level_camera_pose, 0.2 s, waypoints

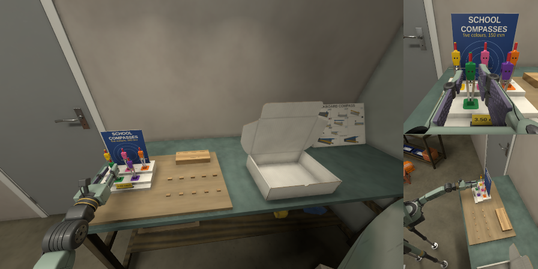R -395 428 421, -11 2 99, 99 0 11, 30. Base. Camera 569, 0 51 86, 100 0 0
R401607355489502599599500511030 B500500500

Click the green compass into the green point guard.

R402606350489502599599501511030
